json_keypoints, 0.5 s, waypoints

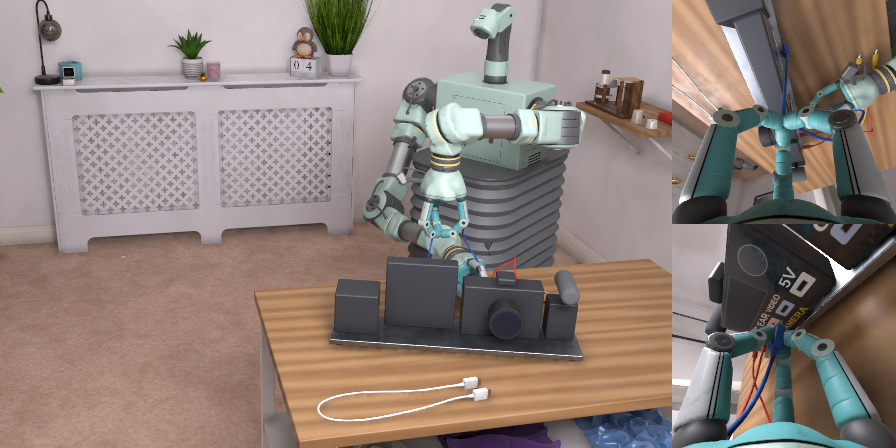R 510 305 50, 51 84 -18, -15 -12 -98, 4, tips 0 -20 145, 5 2 146, -4 2 146. L 627 244 219, 0 -1 -100, -63 -77 1, 0, tips 0 7 133, 7 -4 133, -7 -5 134. Base. Camera 1962 1098 854, -71 -60 -36, -66 76 2
{"right": {"points": [449.5, 203.9, 71.4, 511.8, 306.6, 61.6, 508.3, 303.8, 38.6], "thumb": [0.0, -19.6, 144.8], "index": [4.7, 1.6, 146.3], "middle": [-4.4, 1.6, 146.4]}, "left": {"points": [627.8, 245.1, 339.1, 621.0, 236.3, 219.1, 633.7, 251.8, 219.0], "thumb": [0.0, 7.3, 132.9], "index": [7.2, -4.3, 133.2], "middle": [-6.8, -4.7, 133.5]}, "base": [0.0, 0.0, 0.000]}

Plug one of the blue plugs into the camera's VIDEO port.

{"right": {"points": [455.9, 207.4, 64.3, 519.8, 313.8, 77.4, 512.7, 304.6, 10.5], "thumb": [0.0, 12.7, 123.0], "index": [-35.6, -20.2, 98.9], "middle": [35.7, -20.3, 98.9]}, "left": {"points": [637.9, 264.2, 302.7, 627.7, 251.9, 182.7, 648.4, 276.9, 182.7], "thumb": [0.0, -9.2, 118.9], "index": [-14.7, 8.7, 111.2], "middle": [14.8, 8.2, 111.3]}, "base": [0.1, 0.0, 0.000]}
